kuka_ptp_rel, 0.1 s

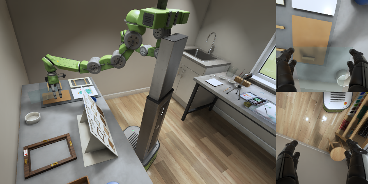R joints 8 -14 80 42 127 139 29, 507 -258 199, 0 0 -100, 0 100 0, 126, tips 18 -74 147, 18 74 147, -18 74 147, -18 -74 147. L joints 35 28 26 40 38 -115 -14, 529 509 104, 0 0 -100, -95 30 0, 126, tips 18 80 143, 18 -81 142, -18 -80 142, -18 81 142. Torso joints 822. Base. Camera -468 1005 845, 41 -73 -55, -81 -57 15

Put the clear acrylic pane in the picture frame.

R: PTP_REL {A1 0.01, A2 0.11, A3 -0.08, A4 -0.06, A5 0.03, A6 -0.03, A7 0.01}
L: PTP_REL {A1 2.55, A2 -2.06, A3 1.63, A4 1.53, A5 0.94, A6 -1.59, A7 -1.96}
